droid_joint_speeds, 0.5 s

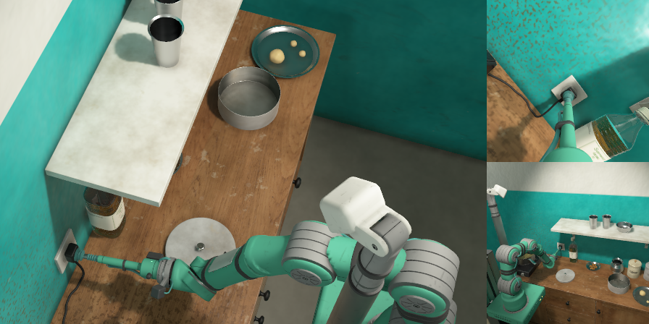R joints -87 14 82 56 9 -65 139, 69 766 130, -6 99 -11, 46 13 88, 0. Torso joints 595. Camera -495 279 1704, 51 10 -86, 28 -96 5

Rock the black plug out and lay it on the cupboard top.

[-0.02, -0.06, 0.04, 0.04, 0.07, -0.03, -0.02, 1.00, 0.000]
